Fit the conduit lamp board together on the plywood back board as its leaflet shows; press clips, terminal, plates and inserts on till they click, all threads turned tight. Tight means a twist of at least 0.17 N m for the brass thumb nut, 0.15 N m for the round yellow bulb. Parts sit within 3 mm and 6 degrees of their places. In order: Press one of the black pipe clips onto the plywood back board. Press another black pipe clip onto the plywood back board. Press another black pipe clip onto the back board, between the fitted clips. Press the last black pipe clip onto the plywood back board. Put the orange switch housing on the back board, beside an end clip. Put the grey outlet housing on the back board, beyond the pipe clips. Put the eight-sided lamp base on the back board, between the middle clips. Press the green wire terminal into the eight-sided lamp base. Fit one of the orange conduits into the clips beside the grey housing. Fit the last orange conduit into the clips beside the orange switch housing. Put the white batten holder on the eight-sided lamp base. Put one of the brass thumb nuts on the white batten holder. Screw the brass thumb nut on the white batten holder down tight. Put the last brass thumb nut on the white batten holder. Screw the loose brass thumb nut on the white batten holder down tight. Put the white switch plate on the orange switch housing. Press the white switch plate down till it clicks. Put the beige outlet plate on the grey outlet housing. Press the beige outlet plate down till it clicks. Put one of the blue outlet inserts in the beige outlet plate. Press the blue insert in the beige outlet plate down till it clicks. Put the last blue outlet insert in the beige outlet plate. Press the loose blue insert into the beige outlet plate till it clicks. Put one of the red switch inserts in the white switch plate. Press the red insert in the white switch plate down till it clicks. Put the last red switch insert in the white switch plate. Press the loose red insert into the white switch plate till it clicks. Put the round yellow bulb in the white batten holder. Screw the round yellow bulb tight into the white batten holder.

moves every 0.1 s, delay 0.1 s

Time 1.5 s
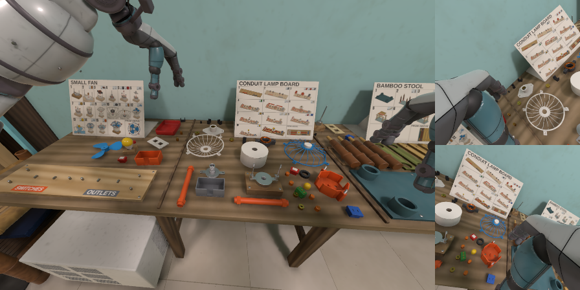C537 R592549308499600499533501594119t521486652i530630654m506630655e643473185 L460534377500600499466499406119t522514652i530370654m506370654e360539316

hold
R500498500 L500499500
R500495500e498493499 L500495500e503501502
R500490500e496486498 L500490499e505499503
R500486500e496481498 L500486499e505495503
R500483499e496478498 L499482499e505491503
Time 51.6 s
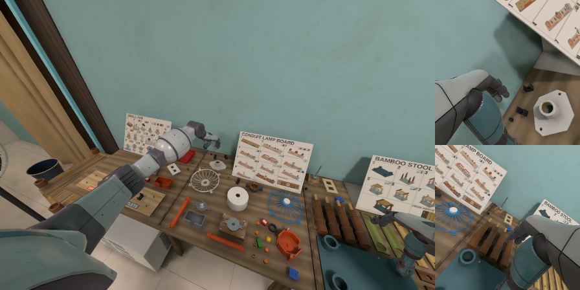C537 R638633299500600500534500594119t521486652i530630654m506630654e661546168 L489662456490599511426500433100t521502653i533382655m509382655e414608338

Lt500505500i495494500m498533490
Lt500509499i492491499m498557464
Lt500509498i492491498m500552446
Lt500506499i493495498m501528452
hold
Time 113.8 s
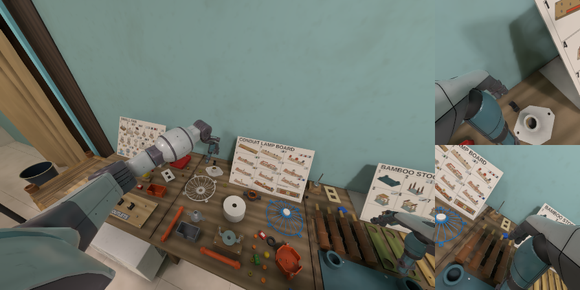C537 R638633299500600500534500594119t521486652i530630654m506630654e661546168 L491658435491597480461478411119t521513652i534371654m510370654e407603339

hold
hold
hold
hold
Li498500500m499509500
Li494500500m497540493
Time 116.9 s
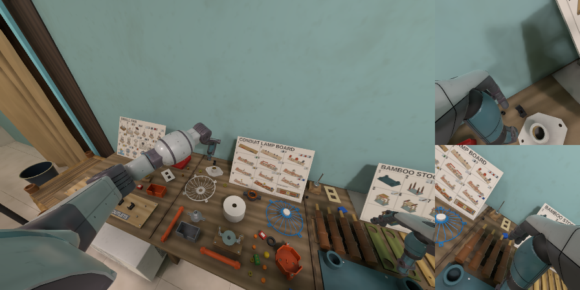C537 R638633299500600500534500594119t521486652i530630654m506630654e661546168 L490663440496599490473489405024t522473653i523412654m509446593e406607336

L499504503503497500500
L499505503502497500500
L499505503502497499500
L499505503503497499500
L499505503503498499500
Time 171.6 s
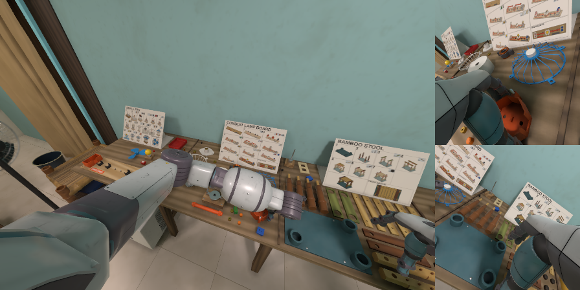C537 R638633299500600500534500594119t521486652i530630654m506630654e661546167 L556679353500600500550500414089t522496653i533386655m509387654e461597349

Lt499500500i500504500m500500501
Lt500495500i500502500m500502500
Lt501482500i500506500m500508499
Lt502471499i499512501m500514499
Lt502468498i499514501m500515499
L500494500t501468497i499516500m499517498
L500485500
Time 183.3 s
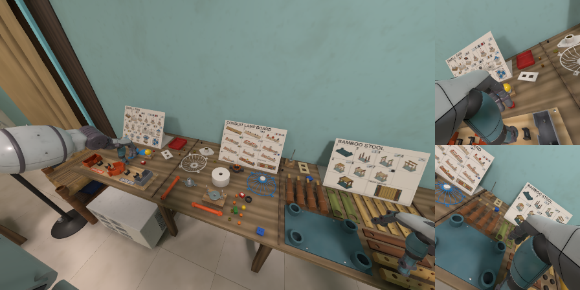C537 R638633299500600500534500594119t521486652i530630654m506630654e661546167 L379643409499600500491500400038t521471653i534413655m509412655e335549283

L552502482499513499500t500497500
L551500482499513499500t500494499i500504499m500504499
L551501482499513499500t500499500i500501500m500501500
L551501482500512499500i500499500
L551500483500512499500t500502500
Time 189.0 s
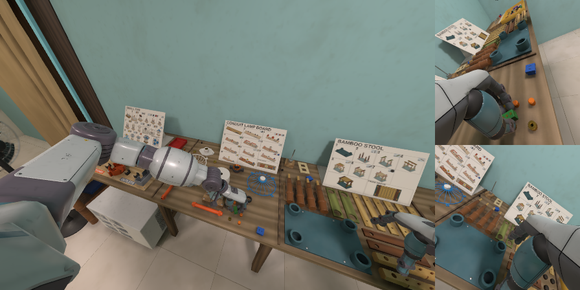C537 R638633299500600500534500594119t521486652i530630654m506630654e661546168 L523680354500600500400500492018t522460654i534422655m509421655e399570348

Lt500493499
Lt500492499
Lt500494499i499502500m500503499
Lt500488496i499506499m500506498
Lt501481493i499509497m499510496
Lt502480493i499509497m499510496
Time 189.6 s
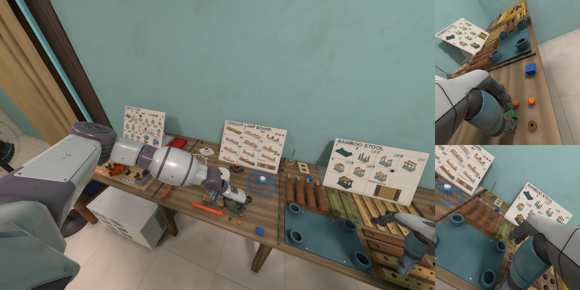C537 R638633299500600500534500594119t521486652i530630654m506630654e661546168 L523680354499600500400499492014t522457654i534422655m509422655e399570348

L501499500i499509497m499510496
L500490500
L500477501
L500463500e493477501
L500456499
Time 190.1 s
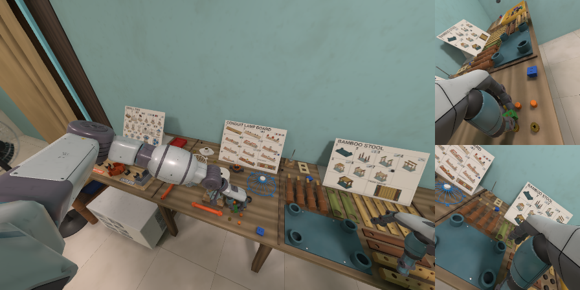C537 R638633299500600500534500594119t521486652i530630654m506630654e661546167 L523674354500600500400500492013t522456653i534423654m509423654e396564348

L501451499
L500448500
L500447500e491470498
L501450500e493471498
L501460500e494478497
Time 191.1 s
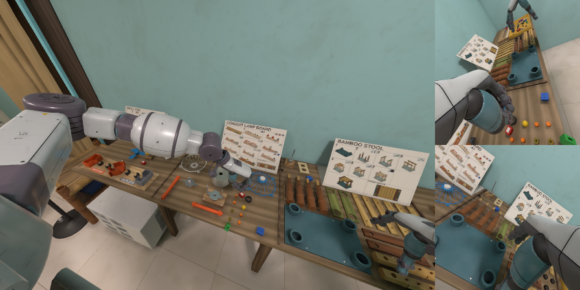C537 R638633299500600500534500594119t521486652i530630654m506630654e661546168 L524636354500600500400500492000t523442649i533429653m508431651e389546346

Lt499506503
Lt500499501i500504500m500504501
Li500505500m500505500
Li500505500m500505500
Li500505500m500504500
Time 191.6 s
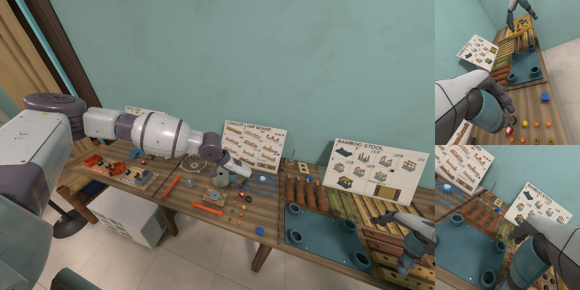C537 R638633299500600500534500594119t521486652i530630654m506630654e661546168 L524636354500600500400500492000t521449653i533430655m509432655e390546346

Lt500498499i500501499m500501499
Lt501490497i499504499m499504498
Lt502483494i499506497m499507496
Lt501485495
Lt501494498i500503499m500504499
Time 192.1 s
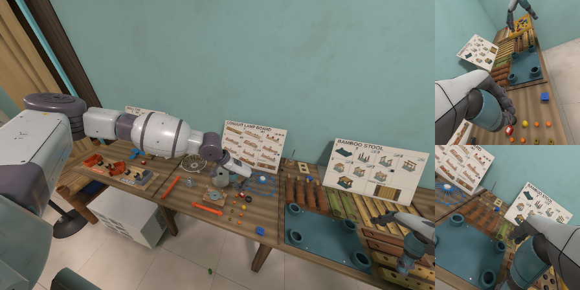C537 R638633299500600500534500594119t521486652i530630654m506630654e661546168 L524636354500600500400500492000t522445652i533434654m509435654e390546346

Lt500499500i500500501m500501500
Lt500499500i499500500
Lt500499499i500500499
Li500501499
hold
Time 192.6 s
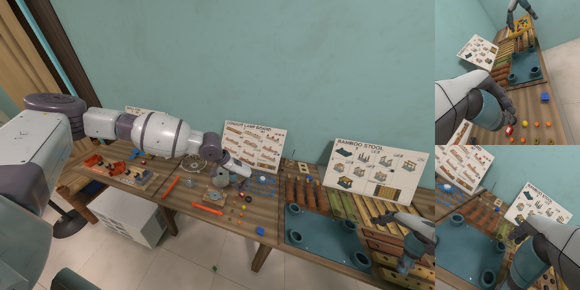C537 R638633299500600500534500594119t521486652i530630654m506630654e661546168 L524636354500600500400500492000t522447653i534433654m509435655e390546346

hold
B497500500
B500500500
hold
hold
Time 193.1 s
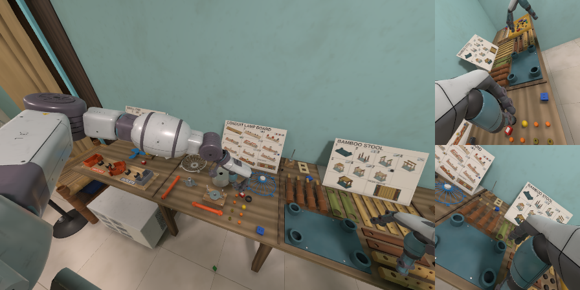C537 R638633299500600500534500594119t521486652i530630654m506630654e662546168 L524636355500600500400500492000t522447652i534433654m509435654e390546347

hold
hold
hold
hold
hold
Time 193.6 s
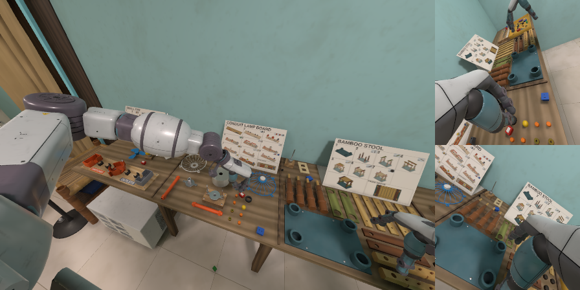C537 R638633299500600500534500594119t521486652i530630654m506630654e661546168 L524636355500600500400500492000t522447652i534433654m509435654e390546347

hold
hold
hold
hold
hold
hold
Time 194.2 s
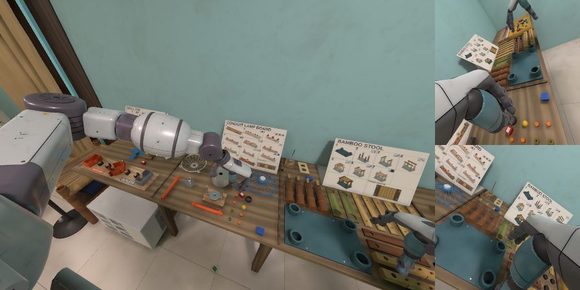C537 R638633299500600500534500594119t521486652i530630654m506630654e661546168 L524636354500600500400500492000t522447652i534433654m509435654e390546346

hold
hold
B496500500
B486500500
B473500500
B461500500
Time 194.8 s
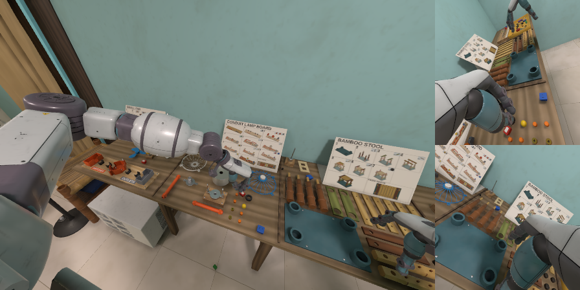C537 R638634298499600499534501594119t521486652i530630654m506630654e661546166 L523637354499600499400499492000t522447652i534433654m509435654e389546344

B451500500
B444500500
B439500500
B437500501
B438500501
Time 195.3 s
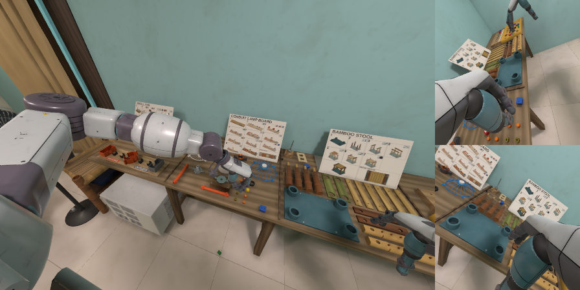C537 R638633299500600500534500594119t521486652i530630654m506630654e663546171 L524636354500600500400500492000t522447652i534433654m509435654e391546350

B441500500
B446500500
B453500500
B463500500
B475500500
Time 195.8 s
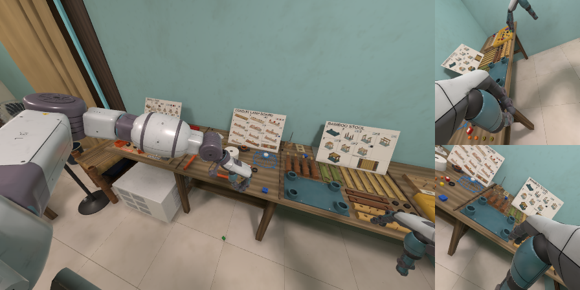C537 R639633299500600500534500594119t521486652i530630654m506630654e662547171 L524636355500600500400500492000t522447652i534433654m509435654e391546350

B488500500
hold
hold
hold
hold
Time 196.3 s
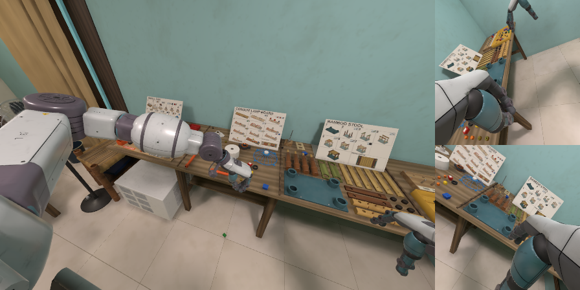C537 R638634299500600500534500594119t521486652i530630654m506630654e661546167 L523636354500600500400500492000t522447652i534433654m509435654e389546345

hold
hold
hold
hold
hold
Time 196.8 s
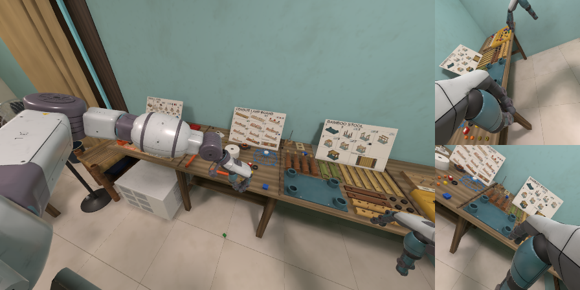C537 R638633299500600500534500594119t521486652i530630654m506630654e661546168 L524636354500600500400500492000t522447652i534433654m509435654e390546346

hold
R500501499 L500501499
R500505499e501502501 L500505499e498512501
R500510499499500500500e501504503 L499511499499500500500e496524502
R499514500e501506504 L499516499e495531503
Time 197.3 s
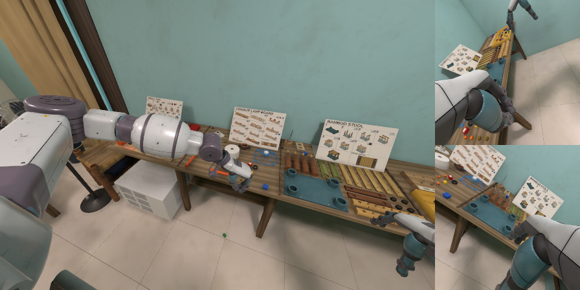C537 R638635297500600499534501594119t521486652i530630654m506630654e661546167 L523637352499600499400499492000t522447652i534433654m509435654e388550345

R499515501e501507503 L500514501500500500500e495531504
R500517500500500500500e501509503 L500517500e496534505
R500520498e501511503 L500521499e495539505
R500521499500500501500e501512503 L500521499500500500500e495541504
R500524500e501514504 L500523500e496541503
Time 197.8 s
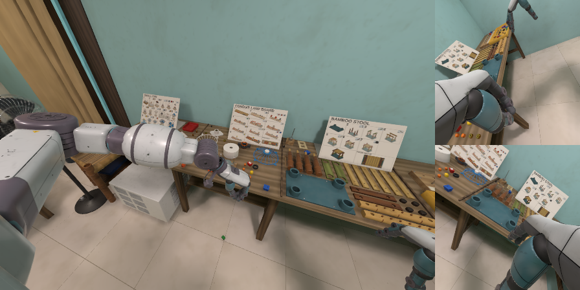C537 R634634287499600498534502594119t521486652i530630654m506630654e658540159 L519637342499600498400499492000t522447652i534433654m509435654e382558338

R501525500500500500500e501514505 L500525501e497539503
R500523501e501514504 L500523501e498536503
R500521500e500514503 L500521501e497535502
R500519500e500513502 L500518500e498532502
R500521500e500514502 L500520499e499532502
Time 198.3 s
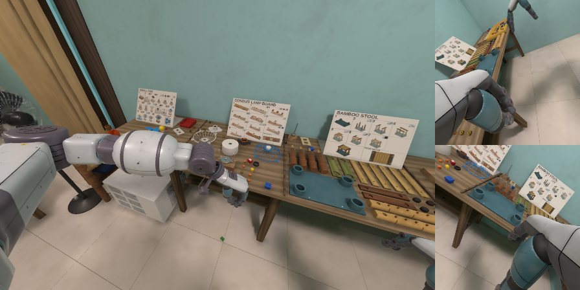C537 R632632280499600498534502594119t521486652i530630654m506630654e656533154 L517635336499600498400499492000t522447652i534433654m509435654e378561332

R500522500e500516502 L500521500e499532502
R501520500e499515501 L501521501e499531501
R500520500501500500500e500514502 L500520501e499529501
R500519500e500514502 L500519500e499528501
R500520500e500515503 L500520500e499528500
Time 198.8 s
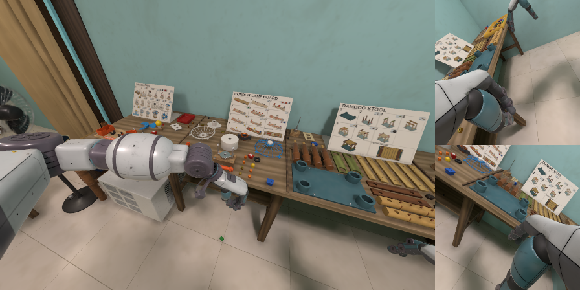C537 R630630275499600499534502594119t521486652i530630654m506630654e654527151 L515632331499600498400499492000t522447652i534433654m509435654e376565328

R500518501e500513503 L500518500e499526500
R500520500e500514503 L500519500e499526500
R500520500e500514503 L500520500e500526500
R500519500e500514503 L500520500e500525500
R500518500e500514503 L500519500501500500500e500524500
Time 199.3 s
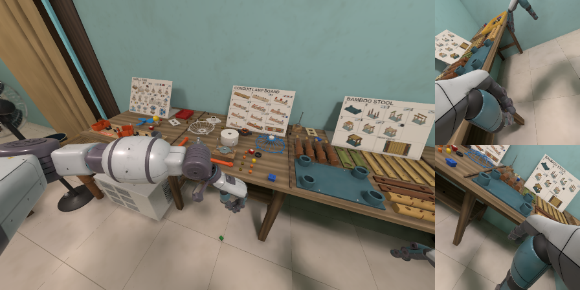C537 R629629273499600499534501594119t521486652i530630654m506630654e653523149 L514631328499600498400499492000t522447652i534433654m509435654e375568325

R500519501e500514503 L500519500e500524500
R500519500e500515503 L500519500e500525500
R500519500e500514503 L500519501e500525500
R500519500e500514503 L500519501e500525500
R500522500e501515504 L500521500e500526500
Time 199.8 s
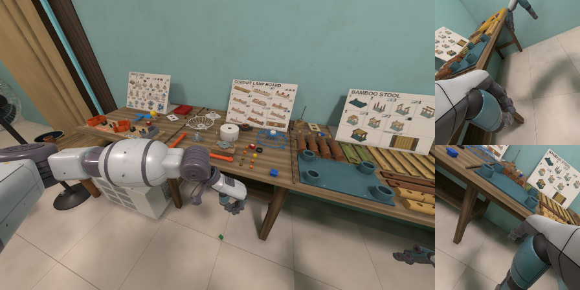C537 R628628270499600499534501594119t521486652i530630654m506630654e652520149 L513631326499600499400499492000t522447652i534433654m509435654e374572323

R501521501e500515503 L500521500e500526500
R500521500e500515503 L500521500e500526500
R500520500e500515503 L500520500e500526500
R500520500e500515504 L500520500e500526500
R500521501e500515504 L500522500e500526500
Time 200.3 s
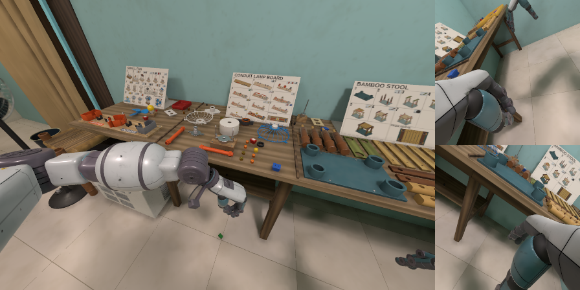C537 R627628268499600499534501594119t521486652i530630654m506630654e652517148 L512630323499600499400499492000t522447652i534433654m509435654e373573320

R500521500e500515504 L500522500e500527501
R500523500e500515504 L500522500e500528500
R500522500e500515505 L500522500e500528500
R500520500e500514504 L501520501e501527501
R500519500e500513504 L501520500e501526501
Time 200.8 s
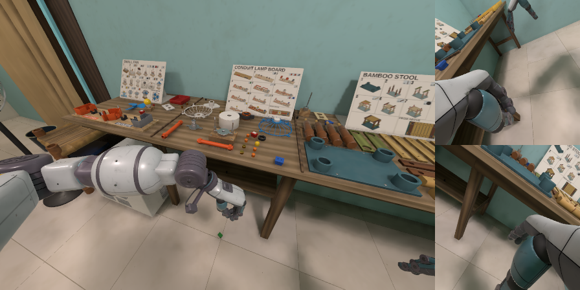C537 R626627264499600499534501594119t521486652i530630654m506630654e651513147 L511630320499600499400499492000t522447652i534433654m509435654e371577317

R500519500e500513504 L500519500e500525501
R500519500e499513504 L500518500e500525501
R500519500501500499500e499513504 L500519500e500527501
R500518501e499512504 L500519500e500527501
R500519501500500500500e499512505 L500519500e500528501
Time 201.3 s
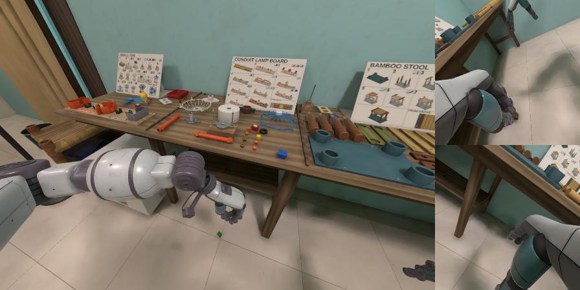C537 R625626261500600500534500594119t521486652i530630654m506630654e649508145 L510629317500600499400499492000t522447652i534433654m509435654e370578314

R501518500e498511504 L500518501e501528501
R500516500e497509503 L500516500e501527502
R500512500e496507502 L500512500e501525503
R500509500e497504502 L500508500e501521501
R500505500e498502502 L500505500501500500500e501515499
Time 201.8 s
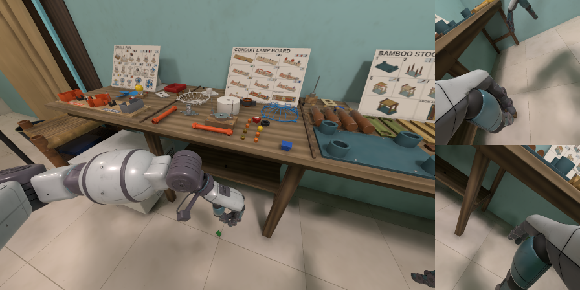C537 R624621258500600500534501594119t521486652i530630654m506630654e646501144 L509624313500600499400500492000t522447652i534433654m509435654e370582311

Re500501501 Le501509498
hold
hold
hold
R500502500 L500502500
R501508500e500503503 L500507500e502516497
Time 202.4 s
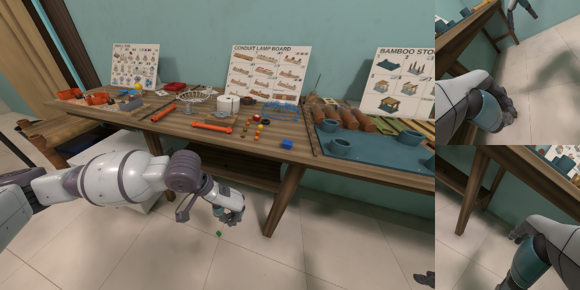C537 R623621257500600499534501594119t521486652i530630654m506630654e646500144 L509624313500600500400500492000t522447652i534433654m509435654e370583311

R501517500e500507508 L500515500499500500500e503532495
R500528501499500501500e502516511 L501523500e504540496
R500535502498500501500e506526512 L500527501e504540496
R501535501497500501500e506528511 L500526500e503537497
R501531500e505525509 L500523500e503534499
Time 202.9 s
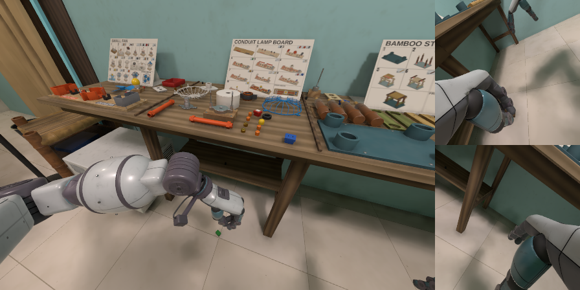C537 R622625254498600497534503594119t521486652i530630654m506630654e647500146 L507625309500600499400500492000t522447652i534433654m509435654e370593305

R500527501498500500500e503522508 L500520500e503531500
R500527501e503522509 L500520500e503530501
R500527501498500501500e503521508 L500520500e503529501
R500524501e502519507 L500519500e503529501
R501522502e502518507 L500519500e503529500
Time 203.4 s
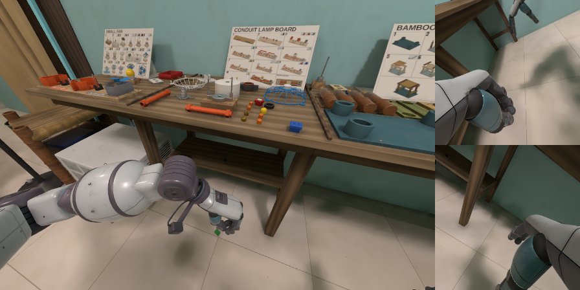C537 R621627251498600494534507594119t521486652i530630654m506630654e647498146 L506623306500600499400500492000t522447652i534433654m509435654e370595301

R501520502499500500500e501516506 L500518500e503528499
R500515501e499512504 L500514499501500500500e504526500
R500507501 L500507499e504518499
R500501500 Le503508498
hold
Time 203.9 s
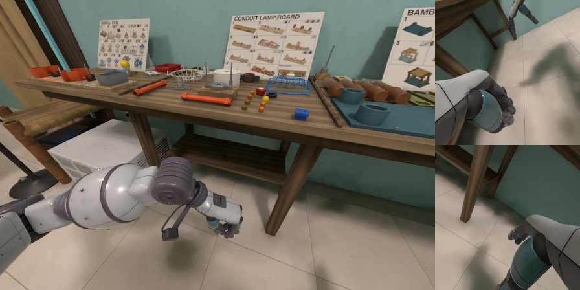C537 R621626249497600493534508594119t521486652i530630654m506630654e646495146 L505621303500600500400500492000t522447652i534433654m509435654e371599298

hold
hold
hold
Lt500501501i500496502m500503498
Lt499518504i500481504m498511487
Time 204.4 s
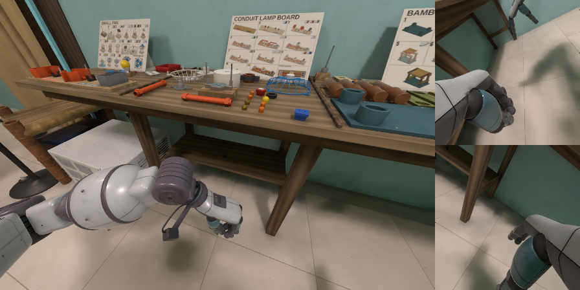C537 R621626249497600493534508594119t521486652i530630654m506630654e646496146 L505621303500600500400500492000t522448653i534432655m509435654e371599298

Lt499534505i496461504m498517466
Lt497551500i493454500m499511451
Lt501548496i490461495m501499455
Li492475494
Lt501517496i494487496m501496491
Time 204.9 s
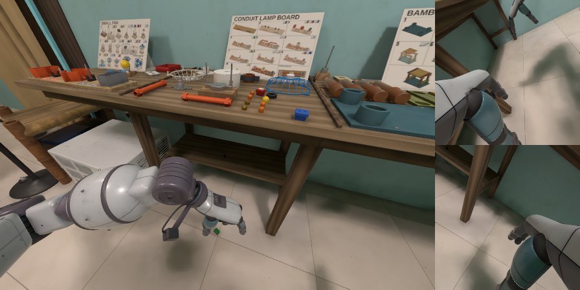C537 R621626249497600493534508594119t521486652i530630654m506630654e646496146 L505621303500600500400500492075t521507654i524376654m508447595e371599298

Lt500507498m501499498
hold
Lt500496501i500501500
L500507505500502500500t500491501i500504501
L499518512500505500500t500488501i500507502
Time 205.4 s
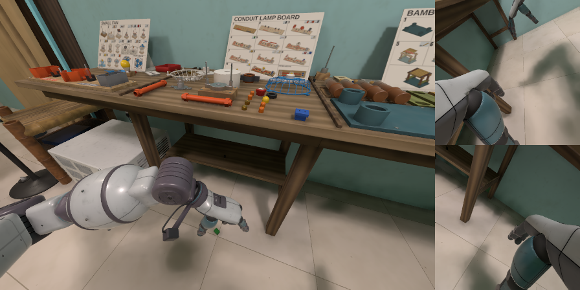C537 R621626249497600493534508594119t521486652i530630654m506630654e646496146 L505622304500600500400500493079t521509653i521372653m509446593e370599298

L498529518500508500500t500488500i500509501
L498537523500510500500t500489500i500510501
L498542527500511500500t500489500i500510500
L497544527500511500500t500489500i500510500
L497543527500512500500t500489500i500511500
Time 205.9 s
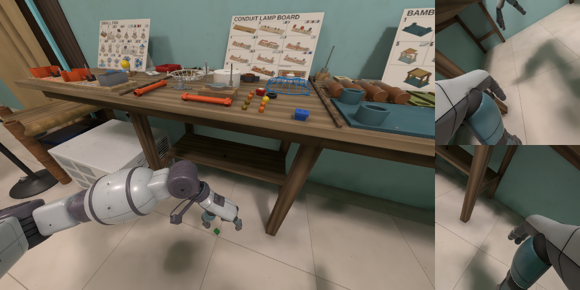C537 R621626249497600493534508594119t521486652i530630654m506630654e646496146 L504640315500600500401500510056t521493653i522386655m509446593e370600296

L497543527500512500500t500489500i500511500
L498543528500512500500t500490500i500510500
L498543528501512500500t500498500i500510500
L498543527501511500500t500498500i500505500
L497543527501511501500t500498500i500505500
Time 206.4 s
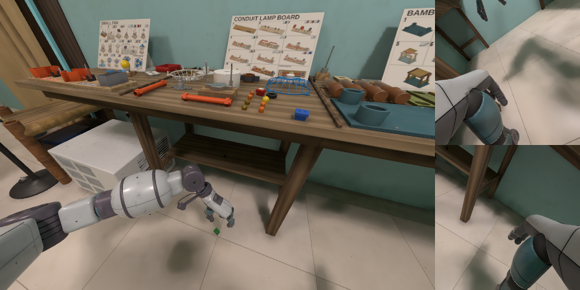C537 R621626249497600493534508594119t521486652i530630654m506630654e646496146 L503666332500600499406500535035t521480653i522404655m509446593e378607298

L497543527501512501500i500503500
L498542528501512500500t500496500i500506500m500500499
L498543527500512500500t500501500i500501500m499500500
L498543526500512501500t500500501
L498543526501511501500t500500501e531508512
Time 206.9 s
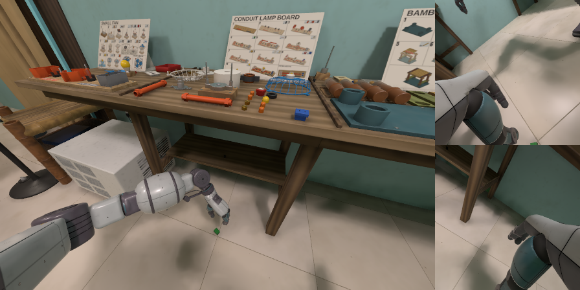C537 R621626249497600492534508594119t521486652i530630654m506630654e646496146 L502690346500600499417501556031t521478653i522407655m508446593e393614302

L498543524501511501500t500499500
L498541519501509501500
L499537513501506501500m501500500
L499534508
L500532504
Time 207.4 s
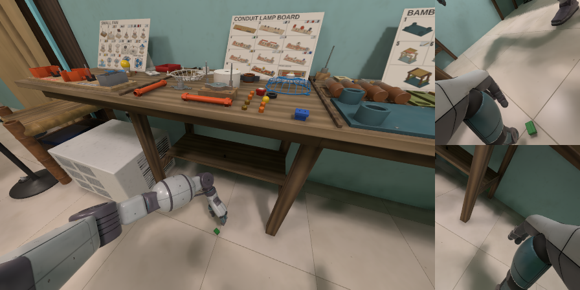C537 R621626249497600492534508594119t521486652i530630654m506630654e646496146 L501710355500600499425501567030t521477653i522407655m509446593e407617306

L500530502
L500526500501500500500
L500516500
L499506500
hold
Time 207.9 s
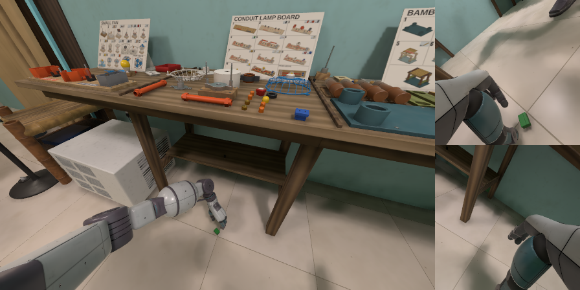C537 R621626249497600493534508594119t521486652i530630654m506630654e646496146 L501723356500600499425500567030t521477653i522406655m509446593e415622304

hold
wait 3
L501500499
hold
hold
hold
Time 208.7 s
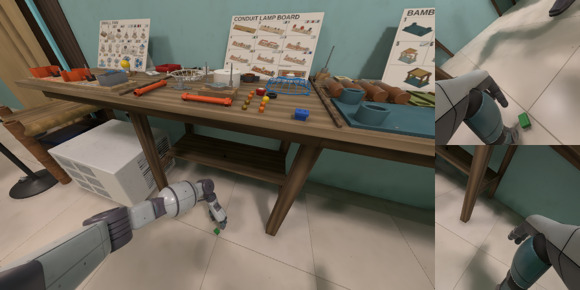C537 R621626249497600493534508594119t521486652i530630654m506630654e646496146 L501723356500600500425500567030t521477653i522406655m509446593e415622304

L498510496500502500500t500498500i500502500e502500501
L496519493500504500500t500494499i500506499m500500499
L496523493500504500500t500499500i500501500m499500500
L496522494500503500500i500500501
L497519496t500502500i500499500
L499515498
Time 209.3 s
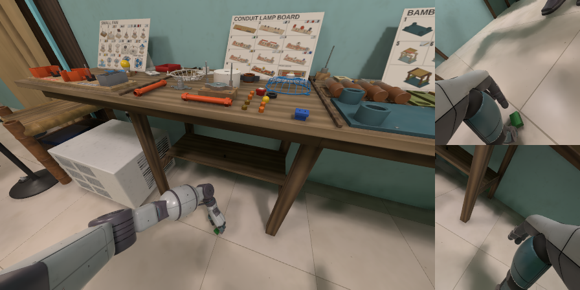C537 R621626249497600493534508594119t521486652i530630654m506630654e646496146 L499733353500600499429501571027t521475653i522408655m508446593e420624303

L500513499
L499513500
L500508500
hold
hold
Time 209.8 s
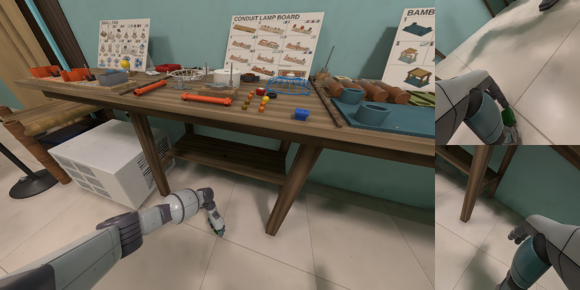C537 R621626249497600492534508594119t521486652i530630654m506630654e646496146 L499739352500600499429501571027t521476653i522409654m508446593e424626302

hold
hold
L500501500
L500502500
hold
hold
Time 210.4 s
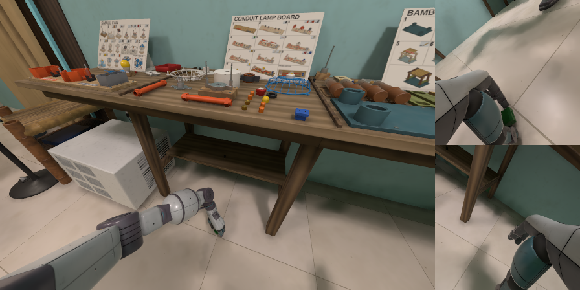C537 R621626249497600493534508594119t521486652i530630654m506630654e646496146 L499739352500600499429500571027t521476653i522409654m508446593e424626302

hold
Lt500497500i500502500
Lt500495500i500503500
Li500503500
Lt500496500i500504500
Lt500497500
Lt500497500i500503500
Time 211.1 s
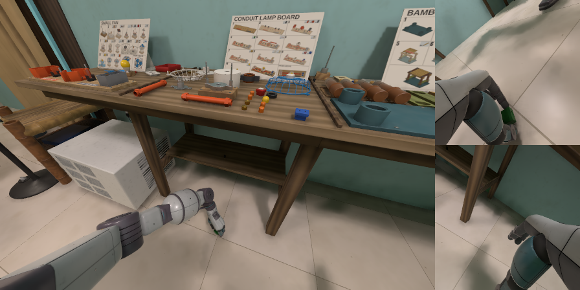C537 R621626249497600493534508594119t521486652i530630654m506630654e646496146 L499739352500600500429500571020t522470653i522413654m508446593e424626302

Lt500497500i500503500
Lt500497500i500504500
Lt500497500
Lt500497500i501504500
Lt500498500i500502500
Lt500492498i501509498m501500497
Lt501485496i502515496m501501496
